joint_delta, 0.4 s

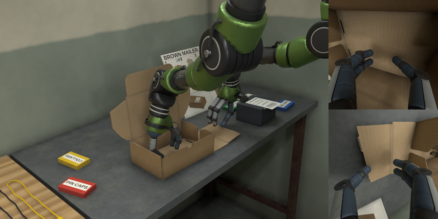R joints 8 -1 80 -15 -74 -82, 461 -243 45, 17 41 -90, 14 89 43, 50, tips 0 -37 147, 12 30 146, -12 31 146. L joints -27 19 51 -23 -73 -66, 513 3 28, 1 -32 -95, 22 92 -31, 42, tips 0 29 145, 12 -30 147, -12 -30 147. Torso joints 797. Base. Camera -101 785 575, 57 -73 -38, -80 -60 -5

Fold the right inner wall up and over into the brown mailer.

R488489577549433484484t500510498i500500500m500500500 L502503485506514499505t500506502i500500500m500500500 B500500500
